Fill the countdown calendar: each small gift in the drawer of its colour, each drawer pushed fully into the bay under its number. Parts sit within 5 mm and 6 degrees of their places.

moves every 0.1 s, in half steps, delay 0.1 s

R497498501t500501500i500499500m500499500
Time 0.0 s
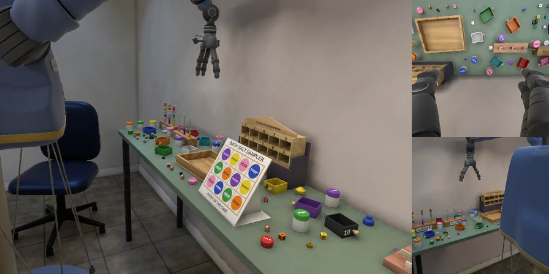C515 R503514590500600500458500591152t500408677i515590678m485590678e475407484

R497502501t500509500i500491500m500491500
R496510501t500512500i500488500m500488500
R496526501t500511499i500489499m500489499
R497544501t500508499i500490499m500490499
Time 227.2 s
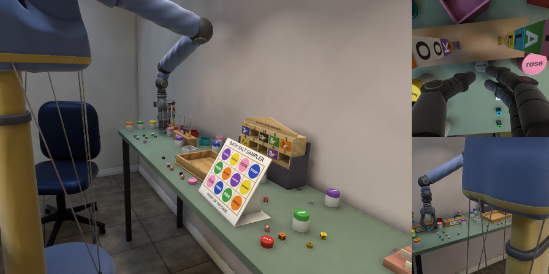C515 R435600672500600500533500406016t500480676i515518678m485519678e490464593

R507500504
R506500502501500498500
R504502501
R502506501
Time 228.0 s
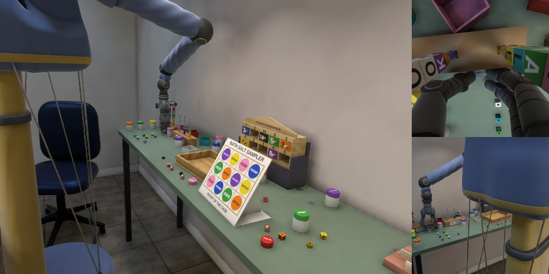C515 R438603673500600501533500406016t500480676i515518678m485519678e490466593

R497510500
R497508500
R497498500t500499501
R498496499
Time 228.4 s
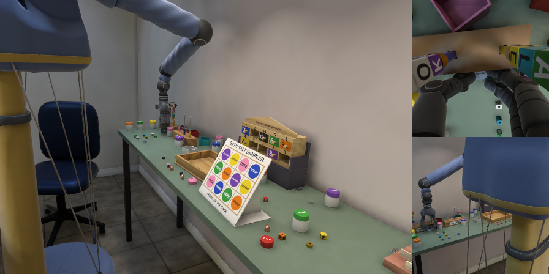C515 R438604673501600501533500406017t500480676i515519678m485519678e489466593

hold
hold
hold
hold
Rt500512497i500491498m500506499
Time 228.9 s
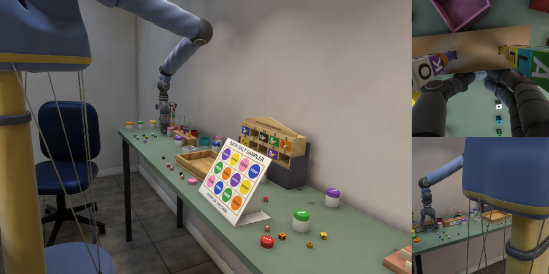C515 R438604673500600501533501406017t500479677i515519678m485519678e490466593

Rt500517493i500488496m500510502
Rt500514494i500489496m500512503
Rt500507497m500512503
Ri499488495m500513502
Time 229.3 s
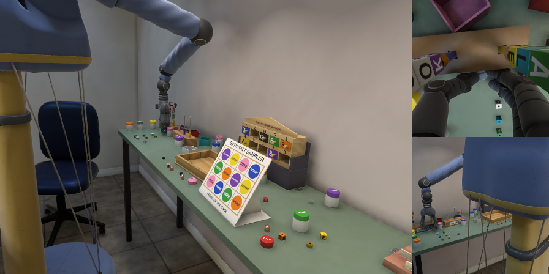C515 R438604673500600501533501406017t500487674i515518678m485533681e490466593

Rt500506498i499488495m500513502
Rt500505498i499488495m500513501
Ri499488495m500513501
Ri499488495m500513500
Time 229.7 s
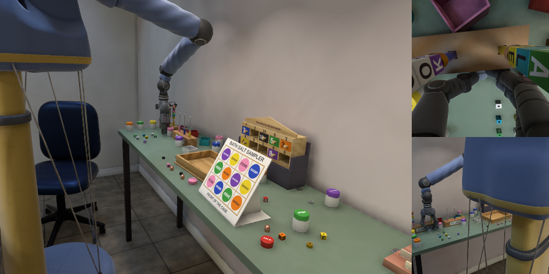C515 R438604673500600501533501406025t500486675i515518678m485550683e490466593

hold
hold
hold
R497498500
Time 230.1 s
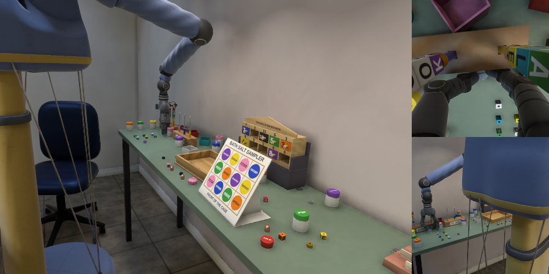C515 R438604673500600501533501406028t500486675i515518678m485556682e490466593

R496494499
R490488497
R481484495
R476480491
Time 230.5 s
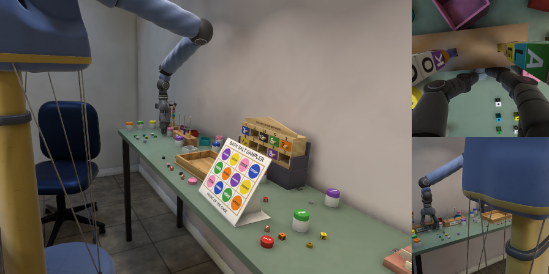C515 R436602672500600501533501406028t500486675i515517678m485556682e490465593

R475476487
R472464477m500513499
R471452466
R476436454m500513499
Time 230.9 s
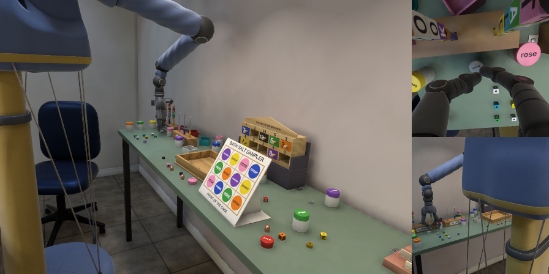C515 R430593666501600501533501406023t500491673i515507673m485567682e492462591

R487452466m500512498
R496480486m500510498
Rm500509498
Rm500506499
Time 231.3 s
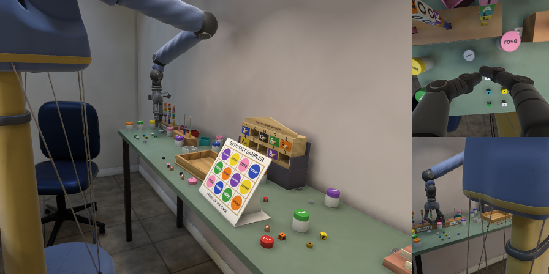C515 R429589663500600501533501406029t500491673i515507673m485578680e494459589

Rm500505500
Rm500504500
R497496500t500488504i500512505m500497499
R497494503m500492499
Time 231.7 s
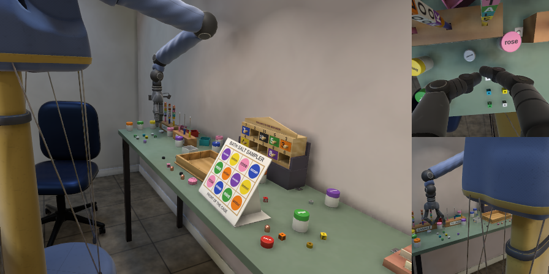C515 R429589663500600501533501406034t500489674i515509675m485582679e494459589

R498496509m500492499
R502508520m500491499
R502518530m500490499
R502522533m500489500
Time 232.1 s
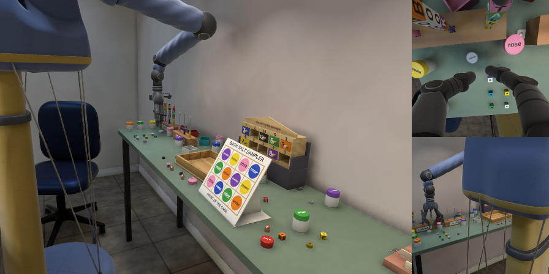C515 R430591668500600500533500406041t500480677i515519678m485567678e492460591

R501524527500502500500m500488500
R500530518m500488500
R500534510m500488500
R499530504m500488500
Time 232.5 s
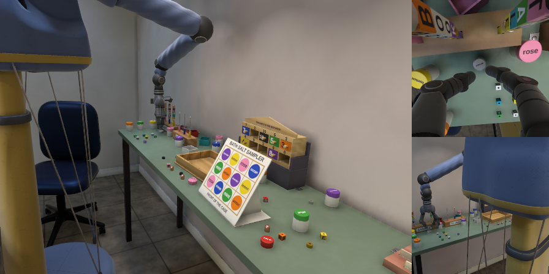C515 R431597671500600500533500405035t500480677i515519678m485555678e489464594

R499520502500500500500m500488500
R497508500m500488500
Rm500488500
Rm500488500
